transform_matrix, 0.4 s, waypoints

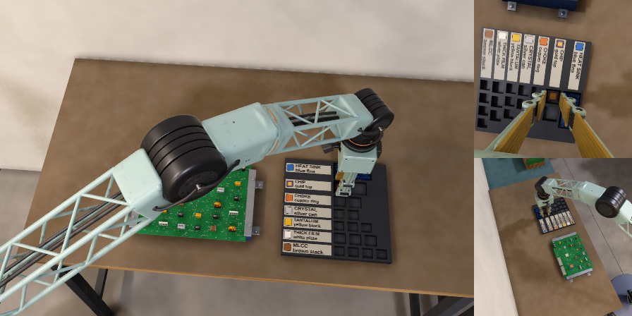R 607 -872 904, 0 0 -100, 100 -1 0, 38. Base. Camera -82 -637 2223, 49 4 -87, 7 -100 -1
matrix: 0.011 1.000 -0.002 0.607 1.000 -0.011 -0.001 -0.872 -0.001 -0.002 -1.000 0.904; gripper: 0.038
base: 0.000 0.000 0.000

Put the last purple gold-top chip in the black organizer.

matrix: 0.009 1.000 0.003 0.605 1.000 -0.009 0.002 -0.833 0.002 0.003 -1.000 0.943
